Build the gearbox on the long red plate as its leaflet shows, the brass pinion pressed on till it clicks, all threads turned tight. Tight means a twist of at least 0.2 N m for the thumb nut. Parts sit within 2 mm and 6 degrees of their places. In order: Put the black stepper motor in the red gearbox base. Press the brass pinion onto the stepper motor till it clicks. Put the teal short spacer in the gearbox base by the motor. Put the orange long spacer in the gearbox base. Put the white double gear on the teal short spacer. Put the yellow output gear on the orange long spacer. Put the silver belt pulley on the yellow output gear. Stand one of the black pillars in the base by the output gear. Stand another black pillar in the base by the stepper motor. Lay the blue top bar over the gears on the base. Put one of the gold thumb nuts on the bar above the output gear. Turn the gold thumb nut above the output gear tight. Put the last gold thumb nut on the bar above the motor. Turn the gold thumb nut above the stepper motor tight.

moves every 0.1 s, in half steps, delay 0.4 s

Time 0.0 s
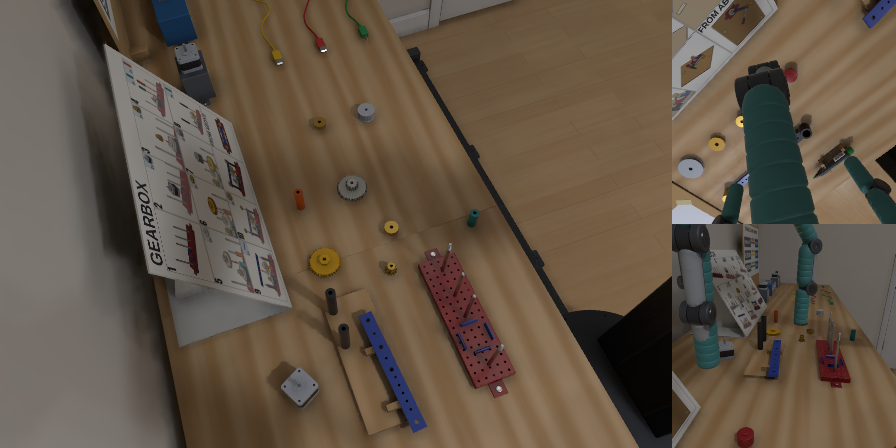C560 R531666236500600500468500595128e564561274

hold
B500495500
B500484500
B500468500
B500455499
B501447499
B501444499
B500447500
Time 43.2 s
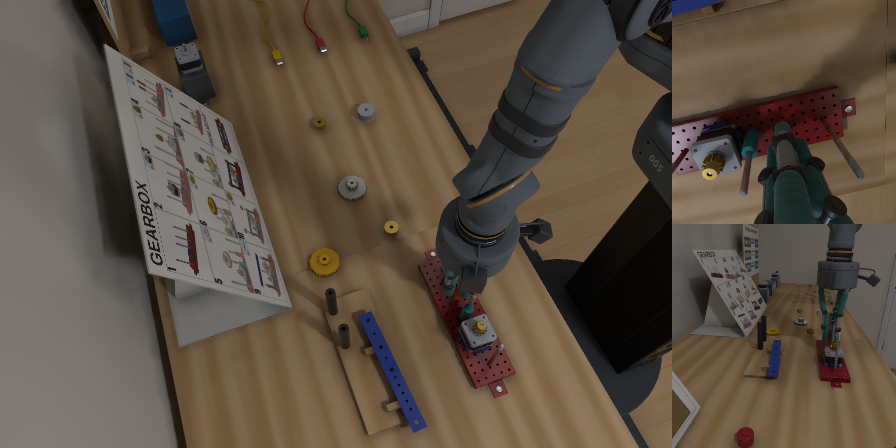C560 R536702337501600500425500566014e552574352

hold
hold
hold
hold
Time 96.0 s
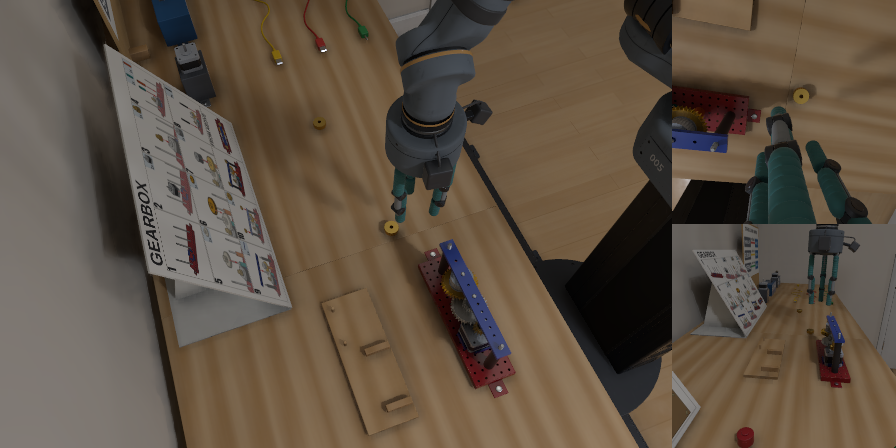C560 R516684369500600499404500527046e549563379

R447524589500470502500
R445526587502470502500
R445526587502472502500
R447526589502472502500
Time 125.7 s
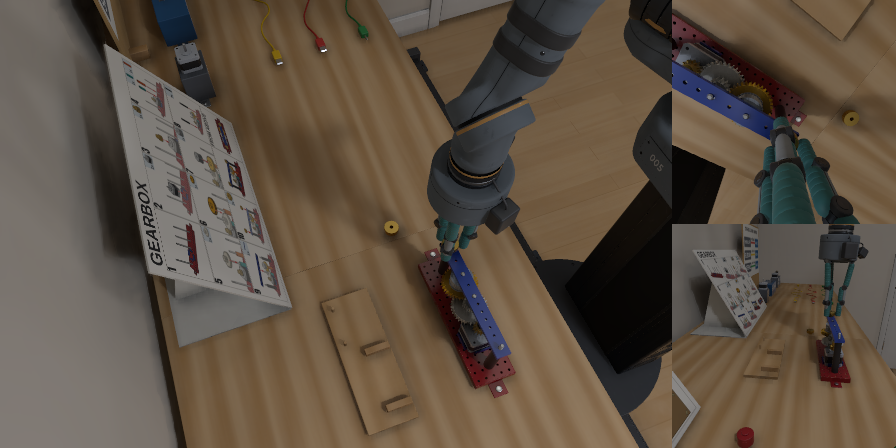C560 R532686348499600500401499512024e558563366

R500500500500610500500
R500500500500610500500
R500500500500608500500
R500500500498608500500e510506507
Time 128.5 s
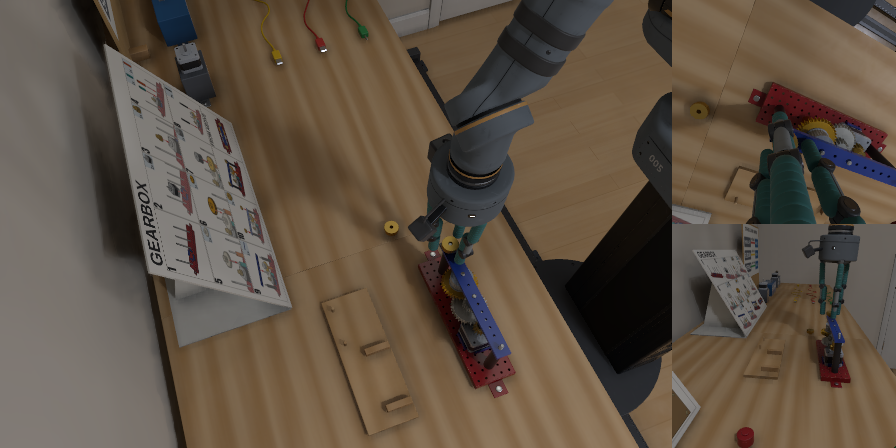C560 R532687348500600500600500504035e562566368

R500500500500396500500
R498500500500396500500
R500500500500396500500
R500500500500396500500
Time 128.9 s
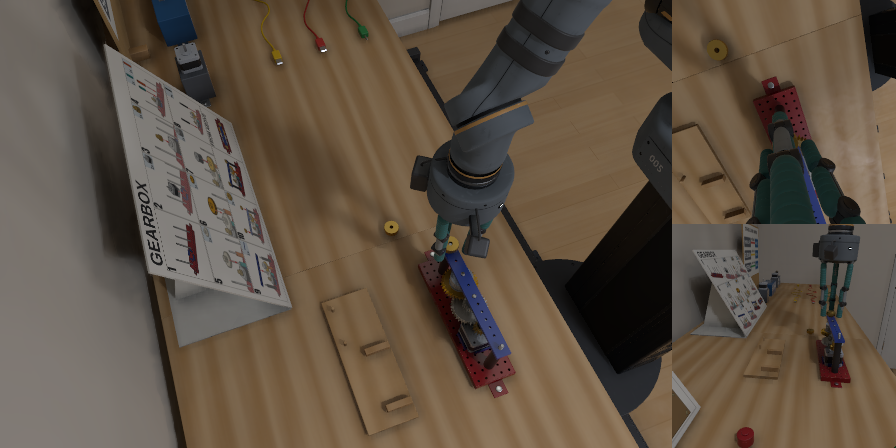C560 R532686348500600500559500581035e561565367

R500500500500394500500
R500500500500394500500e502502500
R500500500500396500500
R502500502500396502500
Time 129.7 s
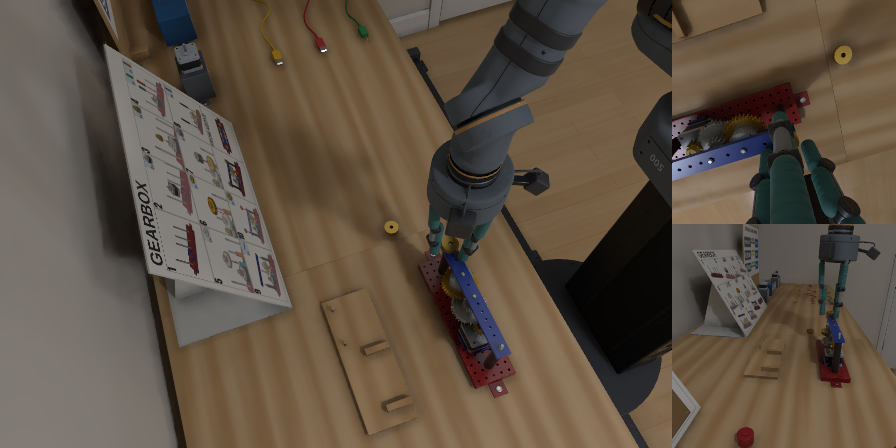C560 R532686348500600499417500556035e559564367

R500500500502394500500
R500500500502396500500e498502500
R500500500500396500500
R500500500500396502500
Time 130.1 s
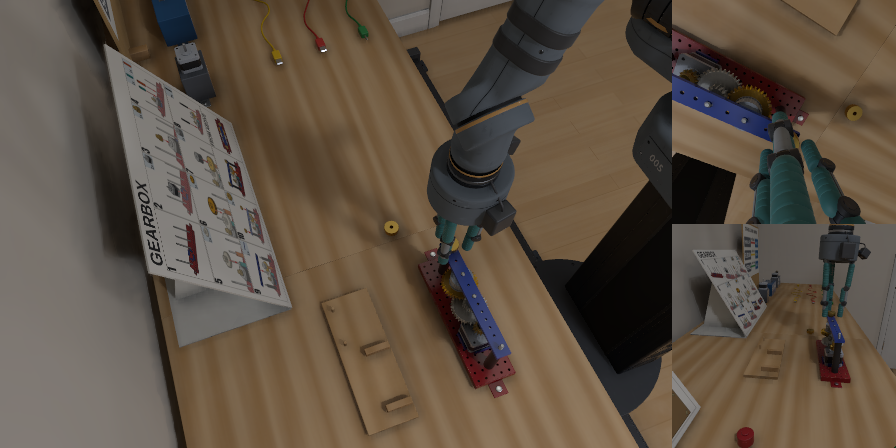C560 R532686348500600499400500490035e558563366

R500500500500402502500
R500500500500440500500
R500500500500480500500
hold
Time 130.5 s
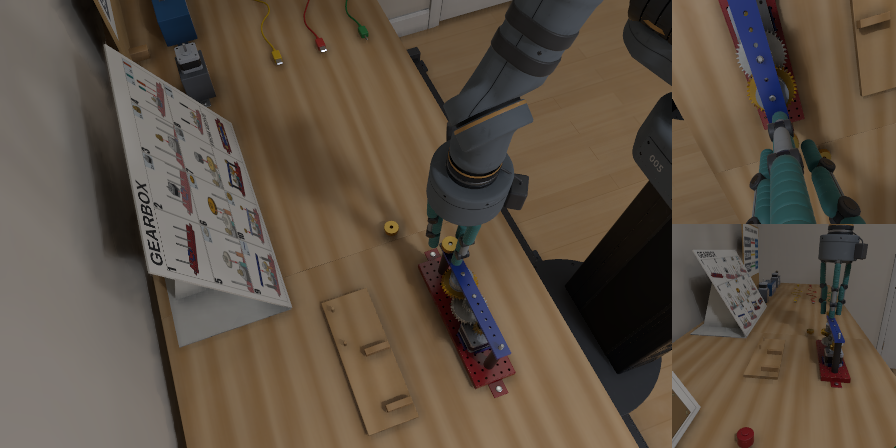C560 R532686348500600499438499422035e557563366

hold
R500500500500500500465
hold
hold
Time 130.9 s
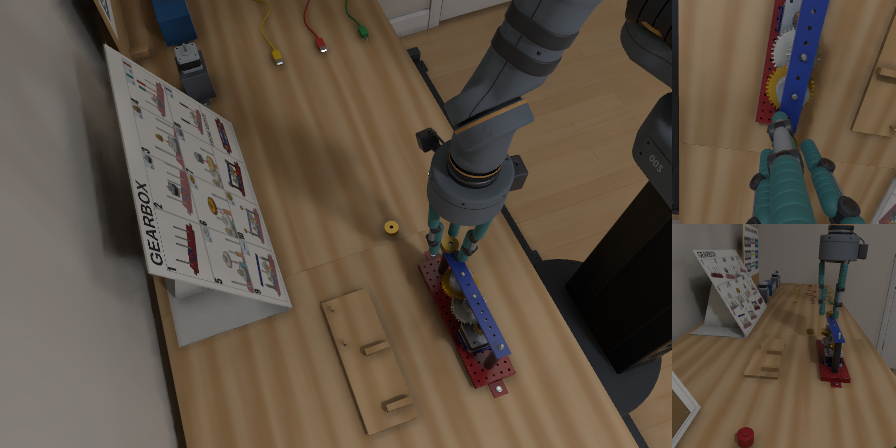C560 R532686348500600499471499404035e557562365

hold
hold
hold
R500500500500508500500
R500500500500546500500
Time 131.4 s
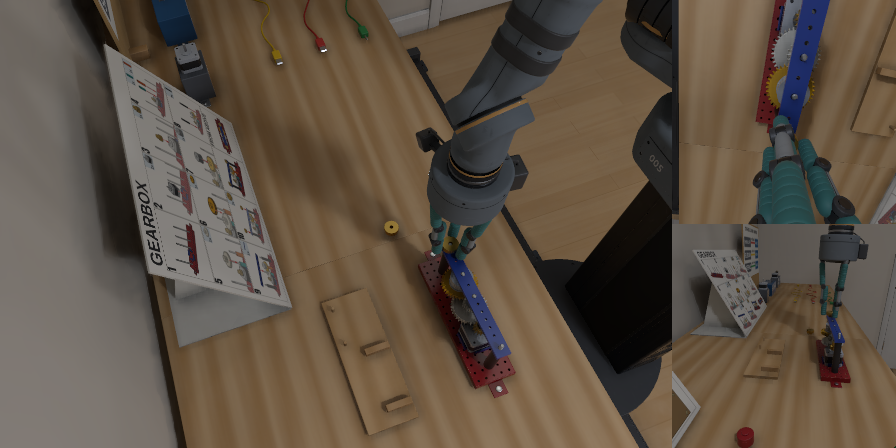C560 R532686348500600499471499404025e557562365

R500500500500588498500
R500500500500606498500
R500500500500610498500
R500500500500610500500
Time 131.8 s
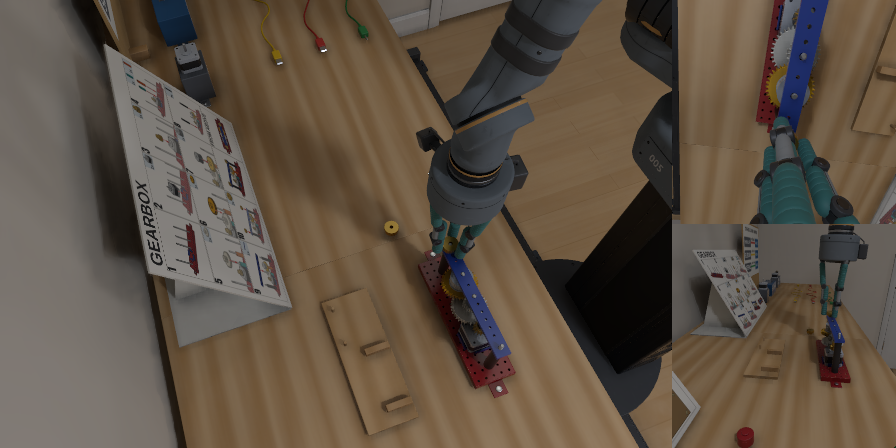C560 R532687348500600499469499405024e557562365

R500500500500610500500
R500500500500608498500
R500500500498608498500
R500500500498610500500
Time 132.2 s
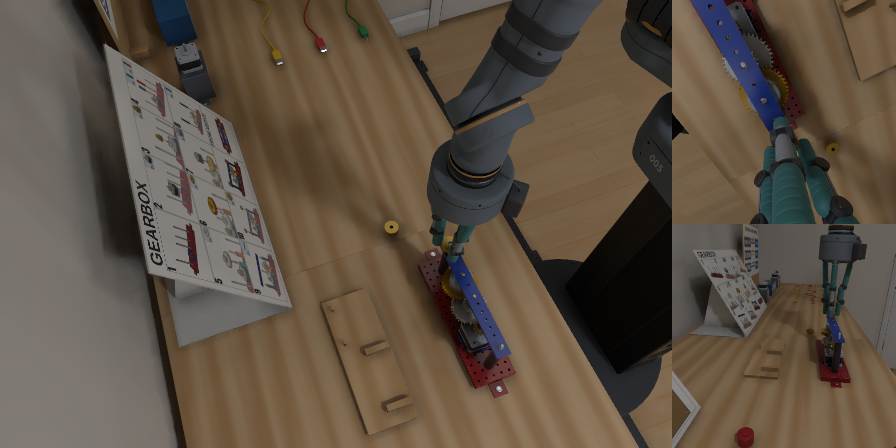C560 R532687348500600499413499451024e557562365

R500500500500610500500
R500500500500610500500
R500500500500610500500
R500500500500608500500
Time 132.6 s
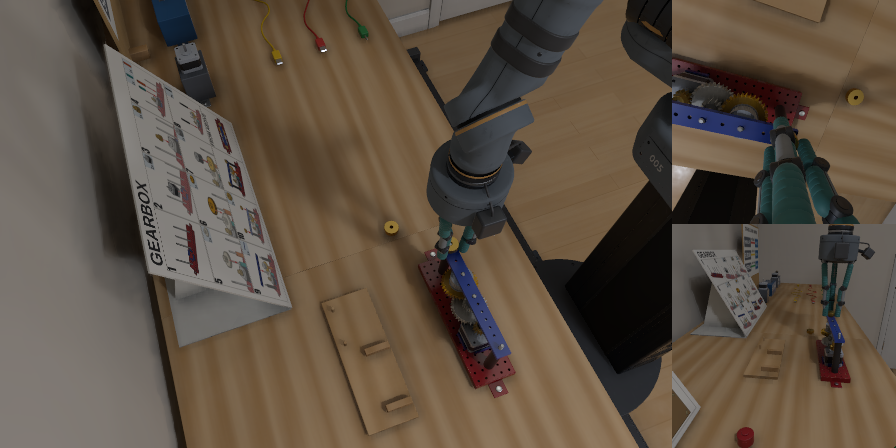C560 R532687348500600500405500532024e557562365

R500500500500608500500
R500500500498610500500
R500500500498610500500
R500500500500612498500
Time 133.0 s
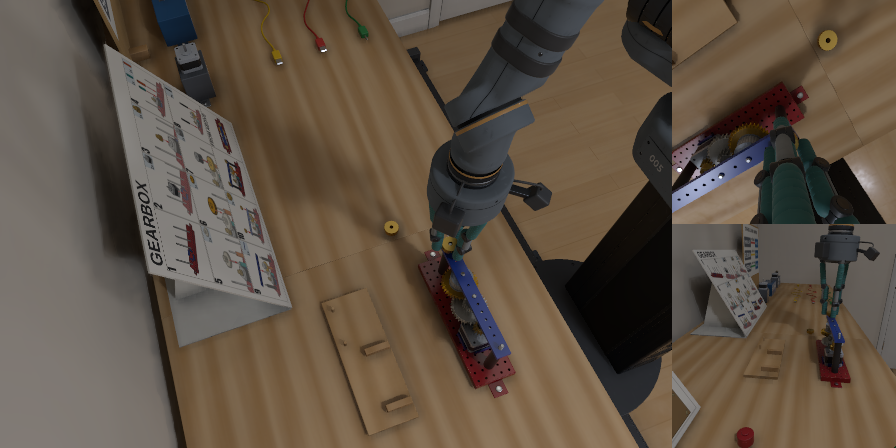C560 R532687348500600500460500592024e557562365

R500500500500612498500
R500500500500614500500
R500500500500614500500
R502500500498610500500
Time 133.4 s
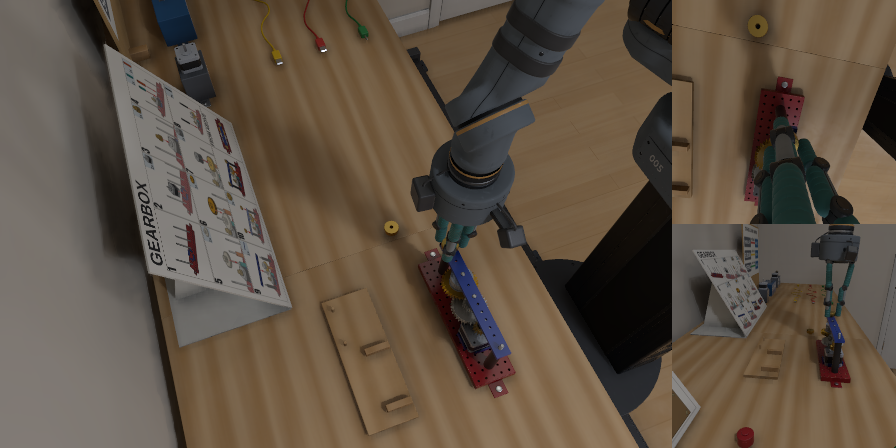C560 R532687348499600499539501592024e557563366

R500500500500594500500e539528518
R500500500500558500500
hold
hold
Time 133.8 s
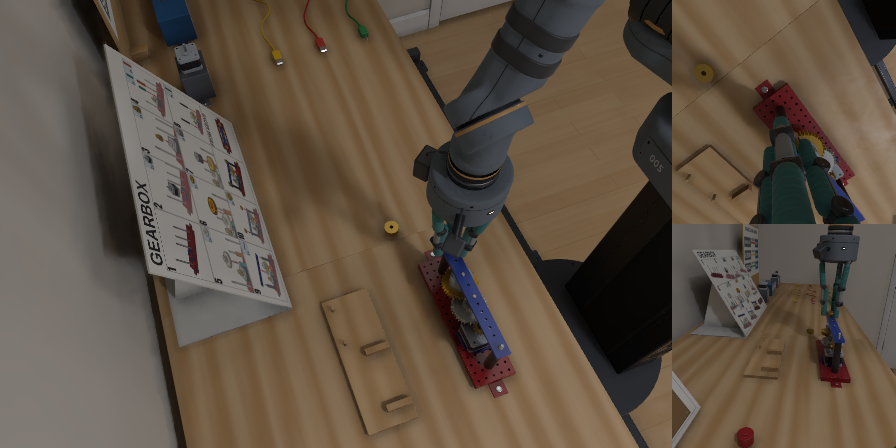C560 R532687348500600499595500532025e557563366

hold
R500500500500522500500
R500500500500542500500
R500500500500532498500
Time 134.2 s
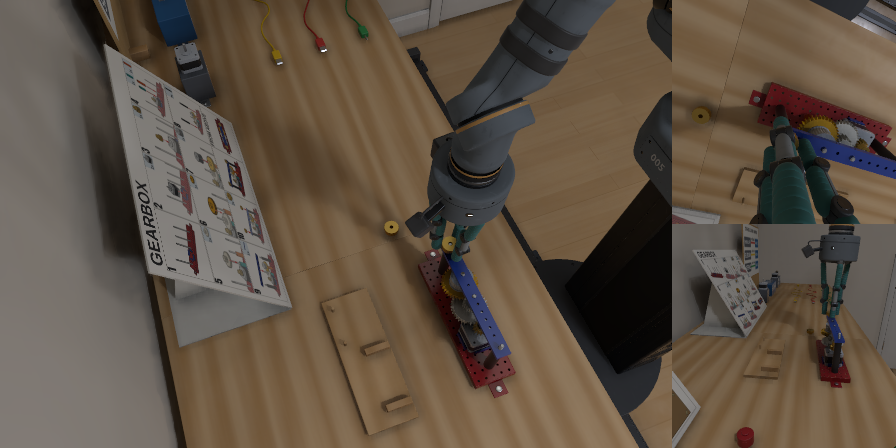C560 R532687348499600499599501487025e562567368

hold
R500500500500504500500
hold
hold
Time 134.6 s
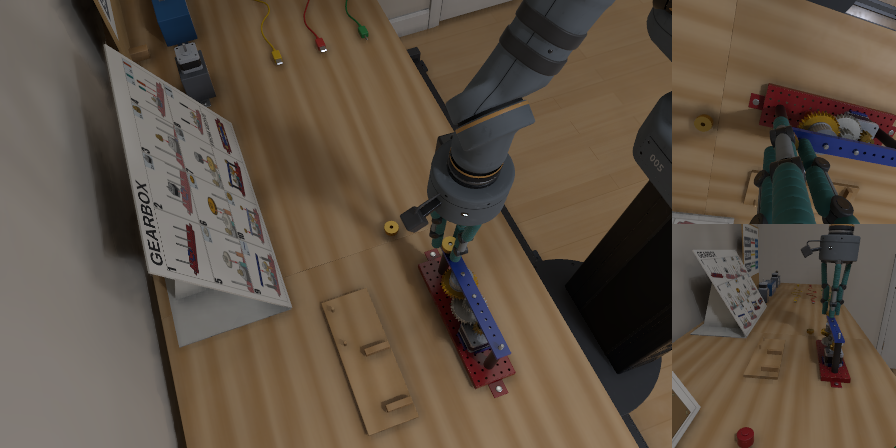C560 R532687348499600499596500473025e562567368

R500500500500502500511
hold
hold
hold
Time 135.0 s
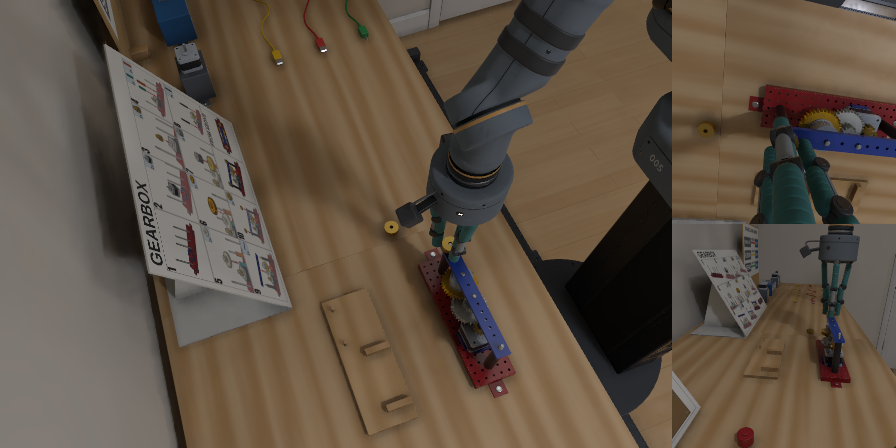C560 R532687348500600499595500468024e562567368

hold
hold
R500500500500500500465
hold
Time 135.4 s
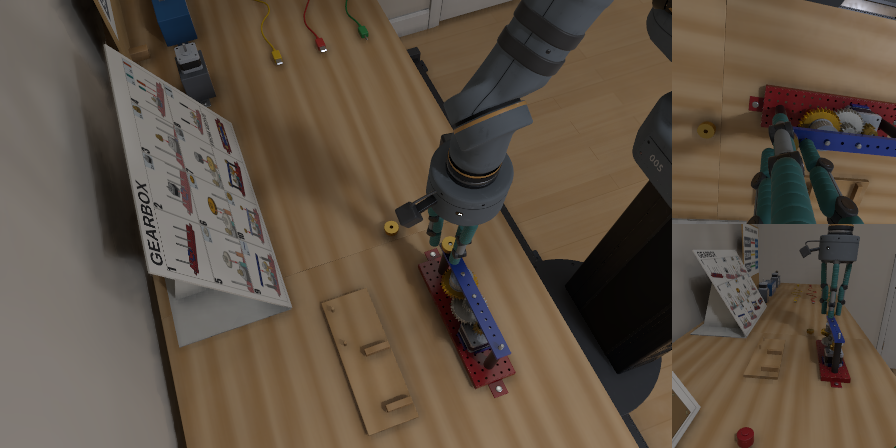C560 R532687348500600499594500467035e562567368

hold
hold
hold
hold
R500500500500524500500
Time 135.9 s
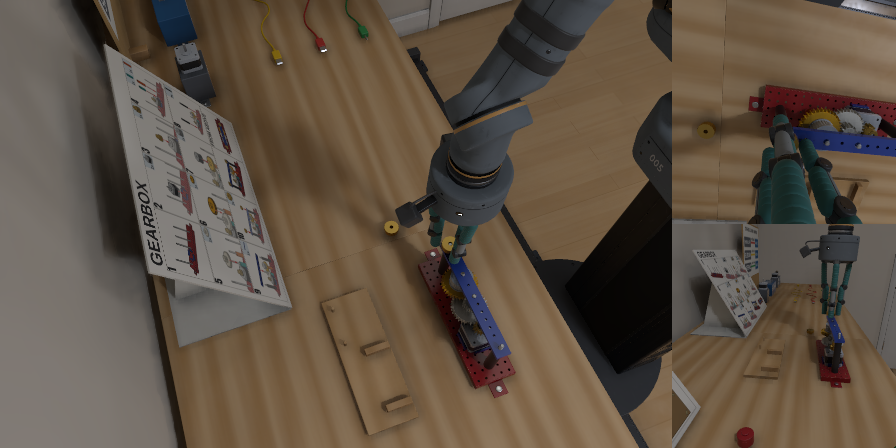C560 R532687348500600499594500467026e562567368

R500500500500568500500
R500500500500576500500
R500500498500542500500
hold
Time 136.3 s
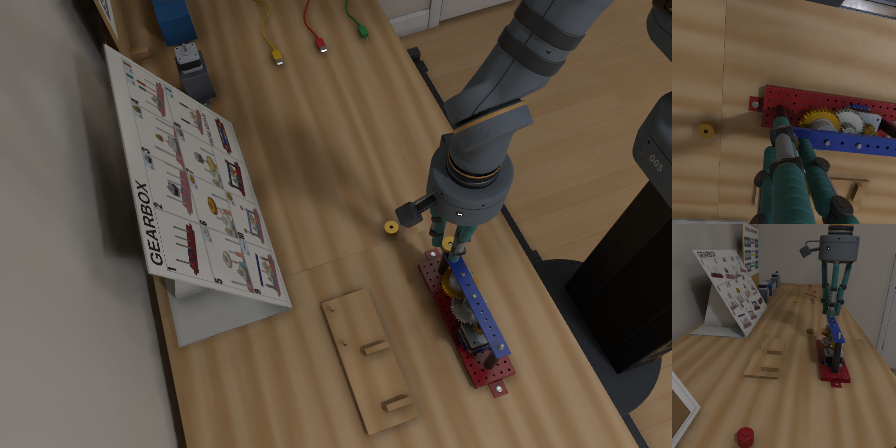C560 R532687348500600499592500462025e562567368

hold
R500500500500514500500
R500500500500522500500
R500500500500516500500
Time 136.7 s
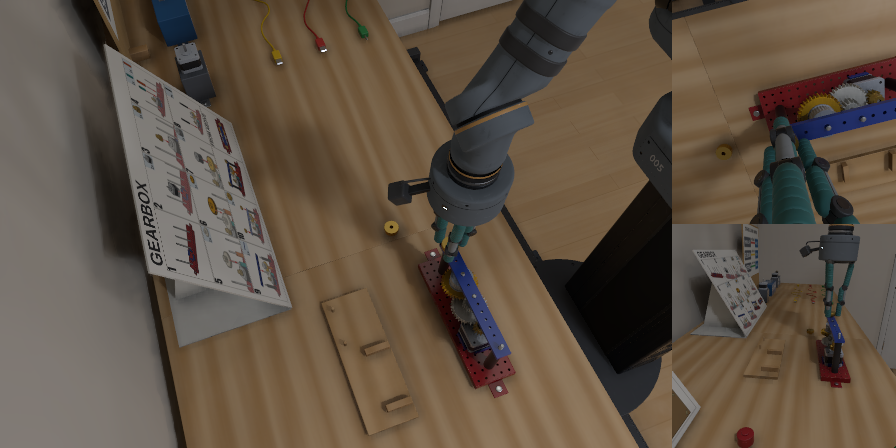C560 R532687348500600500574500433024e563567368

R500500500498508500500
hold
hold
R500500500500502500511
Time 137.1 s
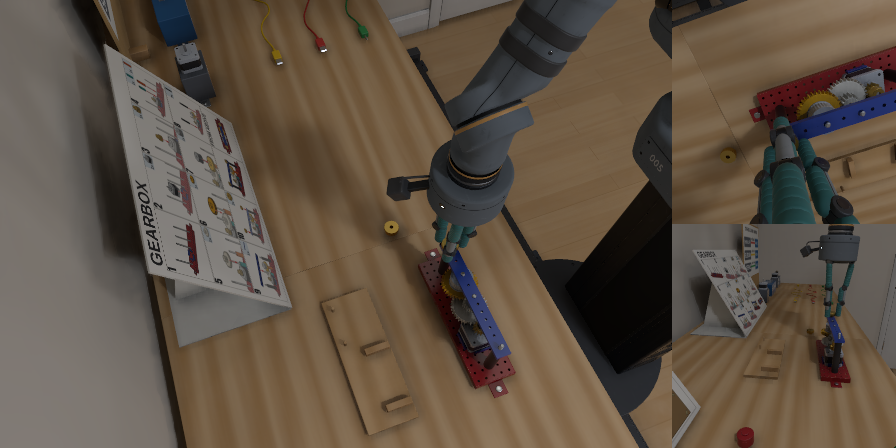C560 R532687348500600500568500426024e563567368

hold
hold
hold
hold
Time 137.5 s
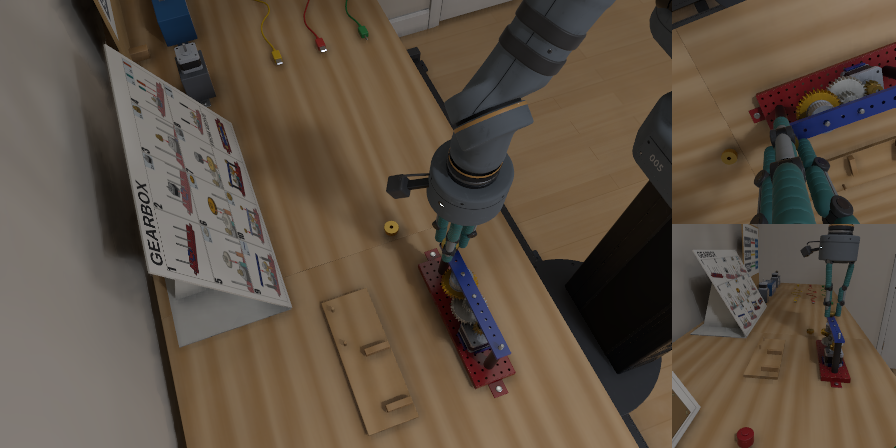C560 R532687348500600499566500425026e563567369

hold
R500488500
R500474502500494500500
R491466510500470500500
R481466519500442500500
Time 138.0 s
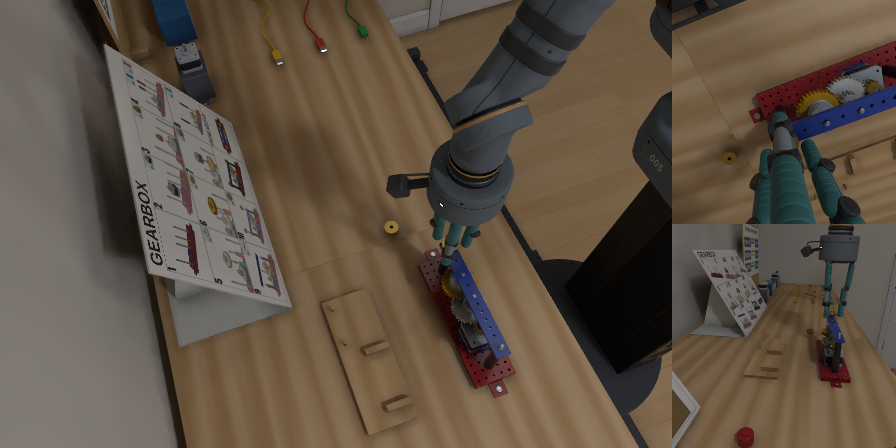C560 R532687348500600499566500425035e563567369

R472478526502424500500
R470492530502414500503e485502515
R472504530500410500500e483506517
R474510529500408500500e479510513
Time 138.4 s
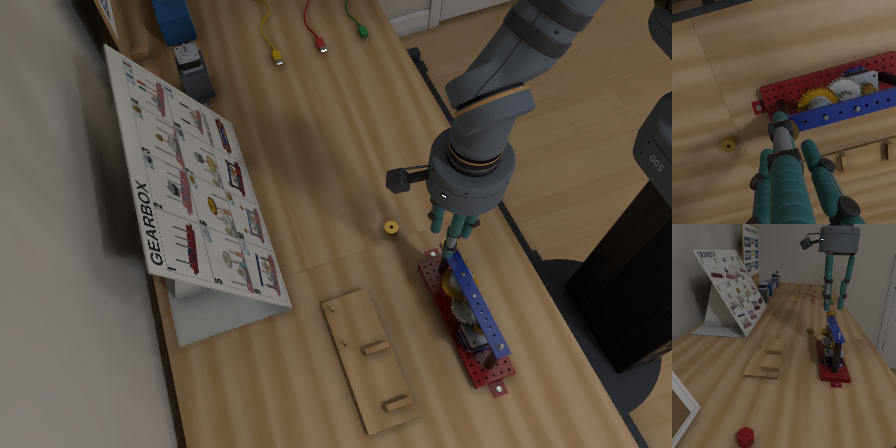C560 R530680350500600499581500442036e564563372

R476516527500408500500e477510511
R477520523500410500500e476516507
R477524521500410502500
R481528521500410502500
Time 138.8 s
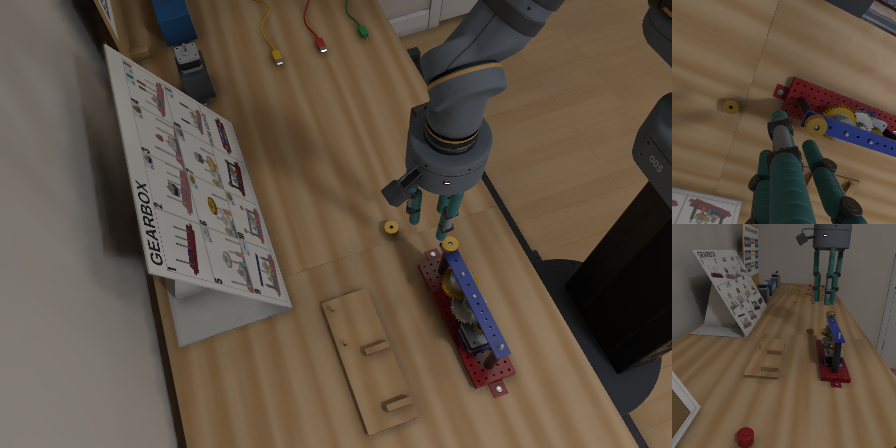C560 R524679356500600499600500496038e561563374

R483532519500410502503
R483534519500410502504
R483534517502410500500
R483534517502410500505
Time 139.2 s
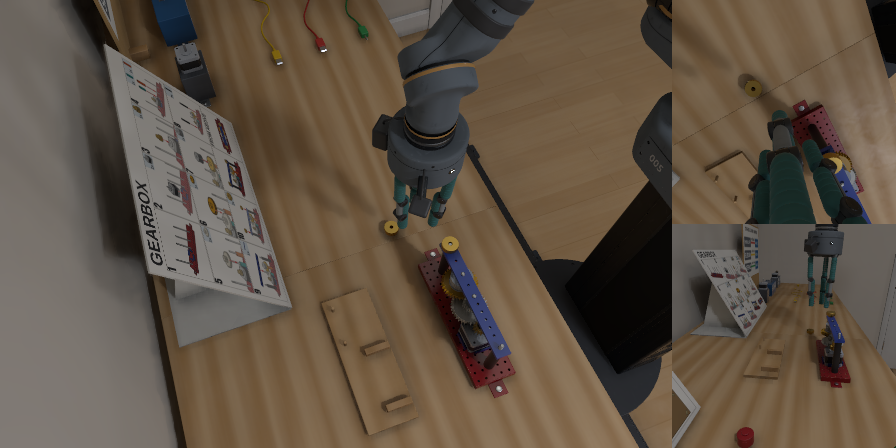C560 R519684361500600499579500561038e556566376

R483536517500408500500
R485536517500410500500e480532507
R485534517500414502500
R487530515500424502500
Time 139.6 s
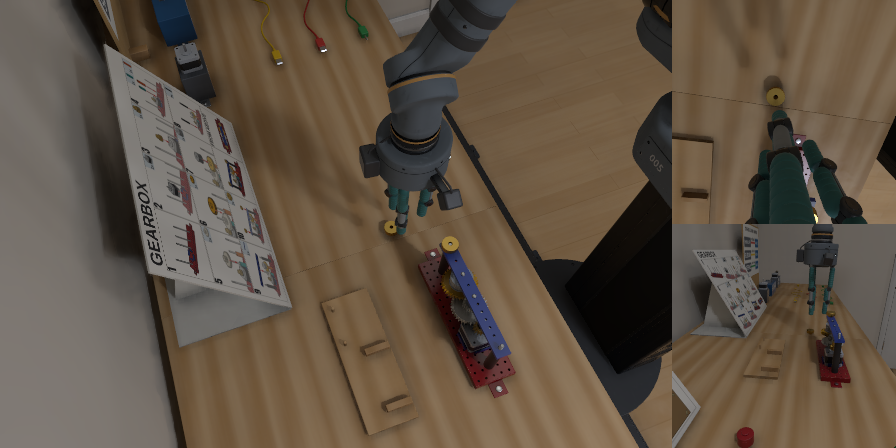C560 R515692365500600500522500597039e550571377

R492518508500454500500
hold
hold
hold
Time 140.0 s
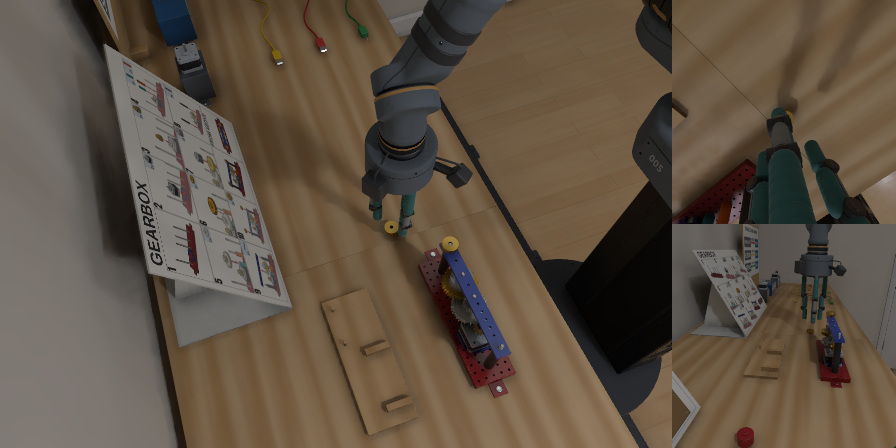C560 R512700369500600500451500587044e544578378

hold
R500522500
R502542502
R500546502
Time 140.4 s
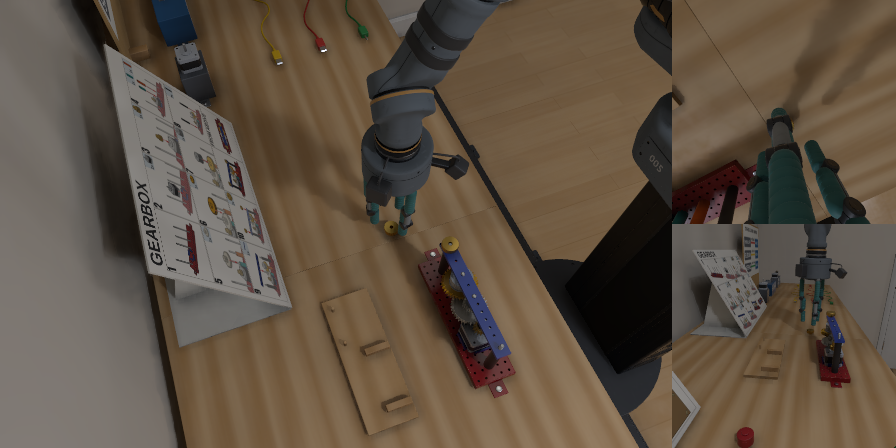C560 R511701369500600500446500584044e543579378

R500536500500500502500
R500520500
hold
hold
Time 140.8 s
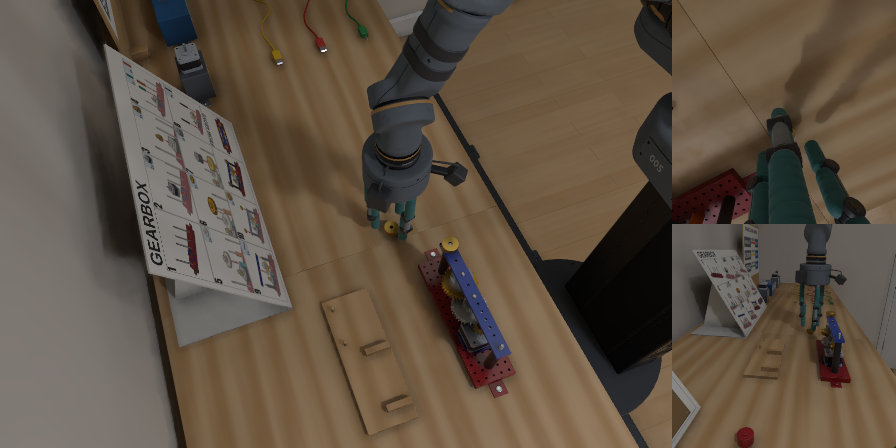C560 R511707369501600500446500584044e541582378

R500498500500500500460
R500500500500500500460
R500500500500500500460
R500500500500500500460
hold
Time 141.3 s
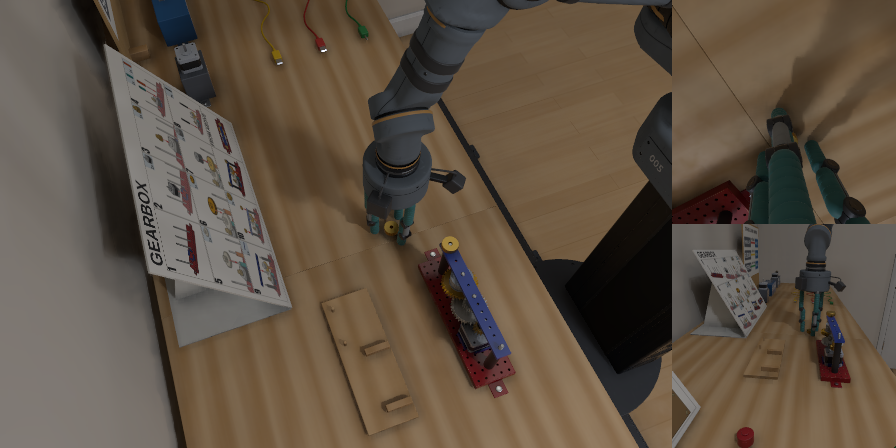C560 R511711369500600500446500584044e539586377

hold
hold
hold
hold
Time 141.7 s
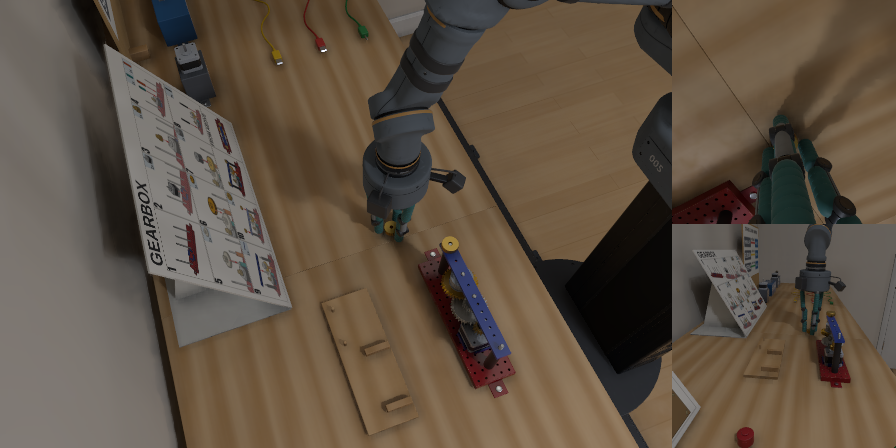C560 R511711369500600500446500584025e539586377

hold
R500478500
R502454496500496500500
R509432485500472500500
R516420471500444500500
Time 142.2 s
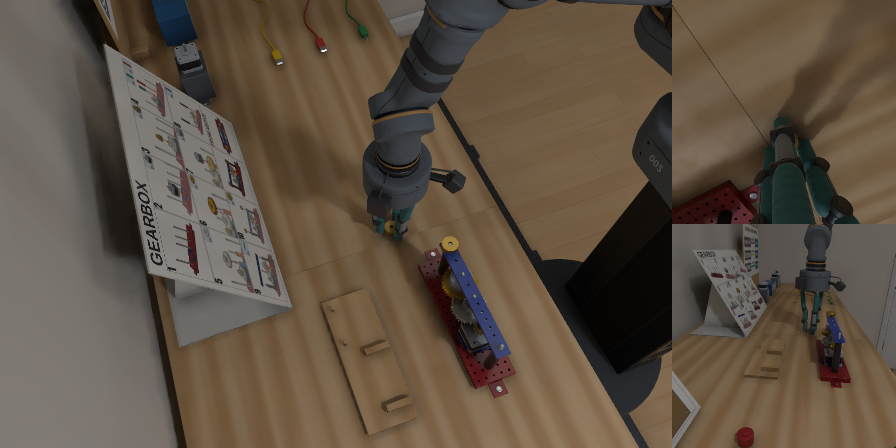C560 R511711369500600500446500584024e539586377

R522420459500424498500
R525430453500412496500e539454482
R527438450502406498500
R529444446500406498500
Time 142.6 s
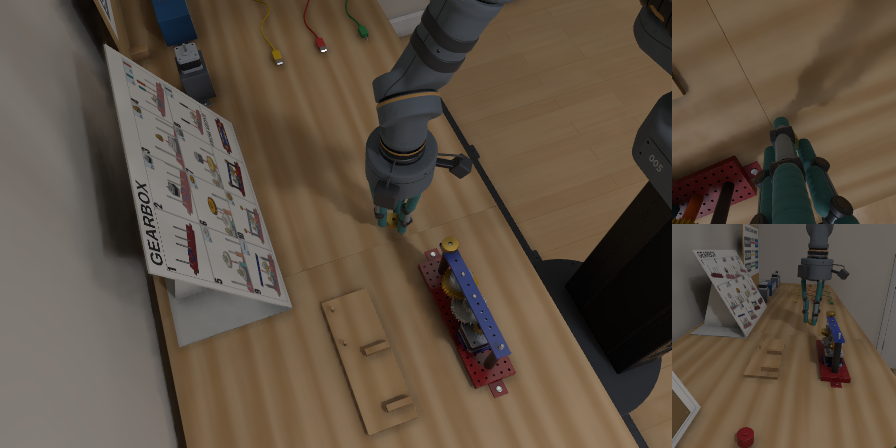C560 R512699367499600500434499575024e543578377

R534454440500408498500
R534466436500408498500
R536476430500406498500
R540484426500406500500
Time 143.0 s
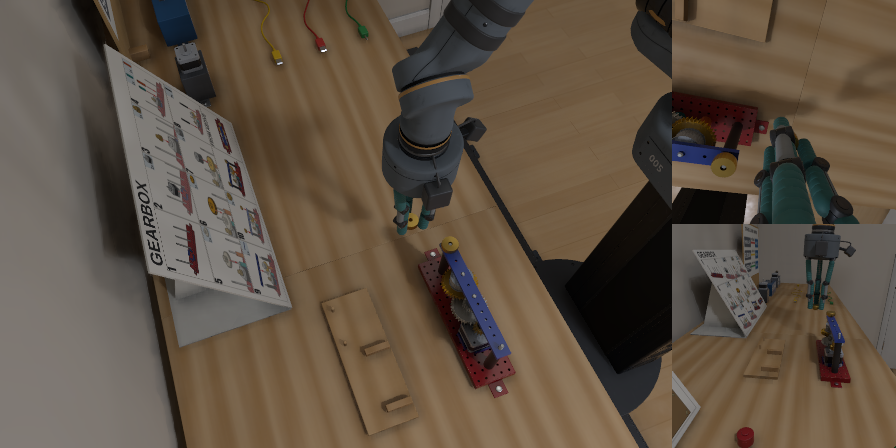C560 R519682355499600500400499509024e554564372

R541490424500408500500
R543492424500408498500
R543492424500408498500
R541492424498408500500e516498459
